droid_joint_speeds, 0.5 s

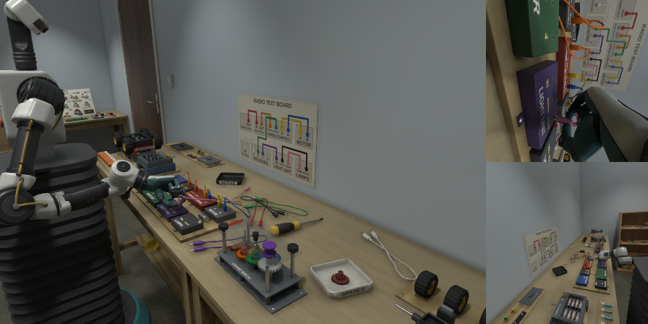R joints -30 24 124 -35 -48 1, 342 -403 59, 27 -76 -59, 95 29 7, 1, tips 17 35 106, 19 57 107, 6 46 61, -10 43 55, -23 42 50. Torso joints 341. Base. Camera -50 -1358 533, 54 79 -31, 82 -57 -3

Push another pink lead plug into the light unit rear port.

[0.02, -0.08, 0.01, -0.01, 0.00, -0.08, 1.00, 0.003, 0.020, -0.016, 0.005, -0.018, -0.017, 0.000, 0.000, 0.002, 0.000, 0.001, 0.002, 0.001, 0.000, 0.002, 0.000, 0.000, 0.000, 0.000]
